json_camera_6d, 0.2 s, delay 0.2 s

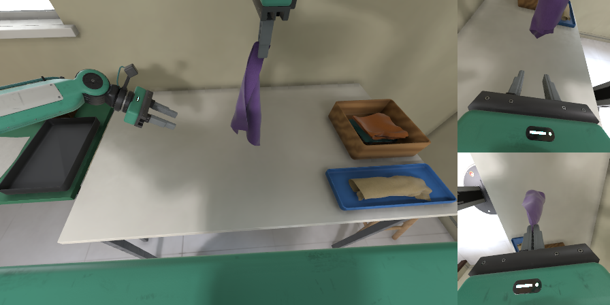R 73 -220 411, 0 60 80, -6 -80 60, 2. L -175 -101 589, 81 30 49, 6 80 -59, 40. Head -3 53. Camera 572, 0 -60 -80
{"right": {"position": [0.073, -0.220, 0.411], "rotation": [-0.998, 0.045, -0.036, -0.058, -0.797, 0.601], "gripper": 0.002}, "left": {"position": [-0.175, -0.101, 0.589], "rotation": [0.578, -0.512, -0.635, 0.060, 0.803, -0.593], "gripper": 0.040}, "head": [-0.050, 0.923]}

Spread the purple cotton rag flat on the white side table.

{"right": {"position": [0.073, -0.220, 0.411], "rotation": [-0.998, 0.046, -0.037, -0.059, -0.797, 0.601], "gripper": 0.000}, "left": {"position": [-0.175, -0.101, 0.589], "rotation": [0.577, -0.513, -0.636, 0.060, 0.803, -0.593], "gripper": 0.040}, "head": [-0.049, 0.923]}
